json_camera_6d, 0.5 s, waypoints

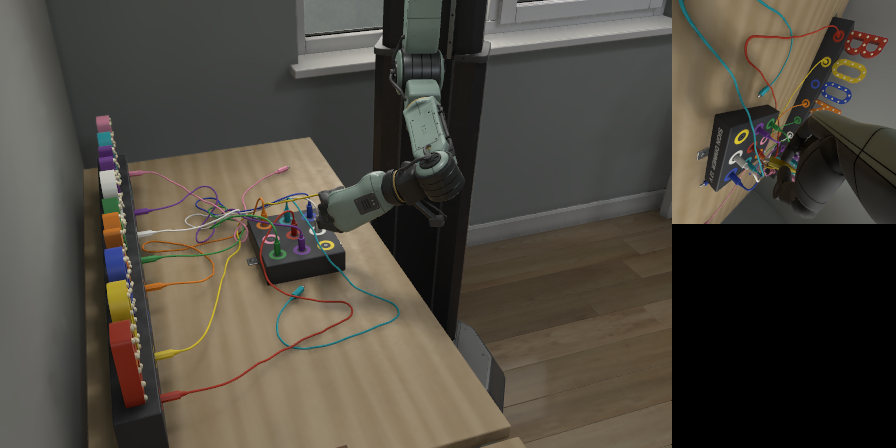R -8 -38 1340, -42 -16 89, -80 53 -28, 0, tips 21 42 129, 25 67 132, 8 54 76, -14 52 67. Base. Camera 840, -1 -85 -53
{"arm": {"position": [-0.008, -0.038, 1.340], "rotation": [0.428, 0.832, 0.353, -0.798, 0.531, -0.283], "gripper": 0.000, "thumb": [0.021, 0.042, 0.129], "index": [0.025, 0.067, 0.132], "middle": [0.008, 0.054, 0.076], "ring": [-0.014, 0.052, 0.067]}, "base": [0.000, 0.000, 0.000]}

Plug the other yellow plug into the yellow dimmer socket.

{"arm": {"position": [-0.017, -0.011, 1.363], "rotation": [0.182, 0.931, 0.316, -0.815, 0.323, -0.481], "gripper": 0.000, "thumb": [0.025, 0.062, 0.118], "index": [0.029, 0.048, 0.119], "middle": [0.008, 0.054, 0.076], "ring": [-0.014, 0.052, 0.067]}, "base": [0.000, 0.000, 0.000]}
